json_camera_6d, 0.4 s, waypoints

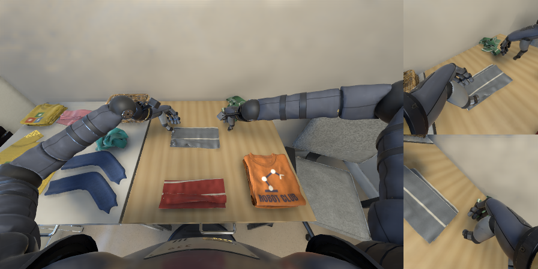R 126 -48 684, -3 58 81, -23 -79 56, 37, tips 15 21 124, 21 73 125, 4 73 125, -13 73 122, -28 75 109. L -116 -38 606, 44 64 63, -25 76 -60, 36, tips 15 -22 125, 21 -73 125, 4 -73 125, -13 -73 122, -27 -75 109. Base. Head 0 52. Camera 1406, 0 -61 -79
{"right": {"position": [0.126, -0.048, 0.684], "rotation": [-0.974, 0.167, -0.155, -0.226, -0.794, 0.564], "gripper": 0.037, "thumb": [0.015, 0.021, 0.124], "index": [0.021, 0.073, 0.125], "middle": [0.004, 0.073, 0.125], "ring": [-0.013, 0.073, 0.122], "little": [-0.028, 0.075, 0.109]}, "left": {"position": [-0.116, -0.038, 0.606], "rotation": [0.862, -0.107, -0.495, -0.250, 0.760, -0.600], "gripper": 0.036, "thumb": [0.015, -0.022, 0.125], "index": [0.021, -0.073, 0.125], "middle": [0.004, -0.073, 0.125], "ring": [-0.013, -0.073, 0.122], "little": [-0.027, -0.075, 0.109]}, "base": [0.000, 0.000, 0.000], "head": [0.001, 0.909]}

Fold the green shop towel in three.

{"right": {"position": [0.177, -0.109, 0.764], "rotation": [-0.974, 0.182, -0.135, -0.226, -0.809, 0.542], "gripper": 0.038, "thumb": [0.015, 0.020, 0.124], "index": [0.021, 0.073, 0.125], "middle": [0.004, 0.073, 0.125], "ring": [-0.013, 0.073, 0.122], "little": [-0.028, 0.075, 0.109]}, "left": {"position": [-0.097, -0.101, 0.565], "rotation": [0.570, -0.358, -0.740, -0.293, 0.753, -0.590], "gripper": 0.036, "thumb": [0.015, -0.021, 0.125], "index": [0.021, -0.073, 0.125], "middle": [0.004, -0.072, 0.125], "ring": [-0.012, -0.074, 0.122], "little": [-0.027, -0.075, 0.109]}, "base": [0.000, 0.000, 0.000], "head": [-0.001, 0.908]}
